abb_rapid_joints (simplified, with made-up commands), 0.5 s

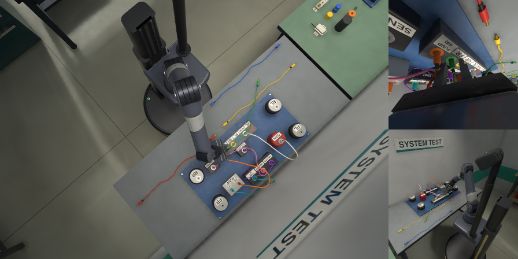R joints 24 40 90 43 56 -114, 529 -73 77, 27 51 -82, -89 46 -1, 29. Torso joints 500. Base. Camera 466 -250 1370, -10 10 -99, 68 73 0
MoveAbsJ [24.4,40.5,90.0,43.4,56.1,-114.5], v10, fine, tool0;
g_MoveTo 29.2;
Set_torso [499.9];
Set_base [0.0,0.0,0.0];

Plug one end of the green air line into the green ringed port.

MoveAbsJ [27.0,29.4,86.1,35.3,66.5,-100.8], v300, fine, tool0;
g_MoveTo 29.7;
Set_base [0.1,0.0,0.0];
